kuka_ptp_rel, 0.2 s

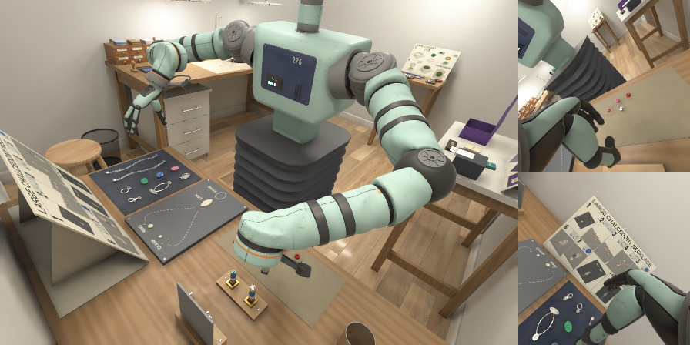R joints 42 66 -37 136 79 -107 103, 414 -216 219, 0 0 -100, 100 0 0, 81, tips 13 -10 103, 18 89 104, 3 90 105. L joints 59 58 -68 81 148 -111 -83, 413 271 91, 1 1 -100, 86 51 1, 14, tips 14 -21 91, 14 -58 91, 6 -36 62. Torso joints 303. Base. Camera 727 472 582, -63 -52 -57, -69 72 10

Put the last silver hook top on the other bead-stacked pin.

R: PTP_REL {A1 0.01, A2 -0.04, A3 -0.01, A4 -0.08, A5 -0.01, A6 0.02, A7 -0.06}
L: PTP_REL {A1 -6.80, A2 5.90, A3 3.94, A4 7.89, A5 -5.69, A6 17.29, A7 8.50}
L: GRIP(13.6)
